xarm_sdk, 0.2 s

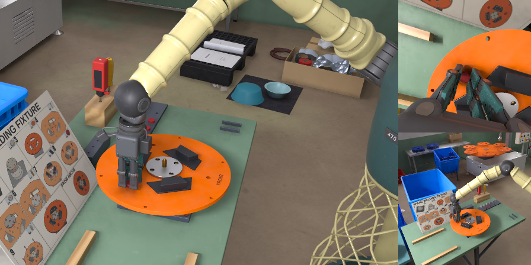R 902 -197 115, 1 0 -100, -65 -76 -1, 20. Base. Camera 1308 813 911, -44 -74 -51, -88 46 9
arm.set_servo_cartesian([902.2, -196.5, 115.1, -179.6, -0.2, -40.2])
arm.set_gripper_position(153)
base.move(0.0, 0.0, 0.0)

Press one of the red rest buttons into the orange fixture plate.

arm.set_servo_cartesian([902.4, -196.9, 109.8, -179.7, -0.1, -40.3])
arm.set_gripper_position(0)
base.move(-0.2, 0.0, 0.0)
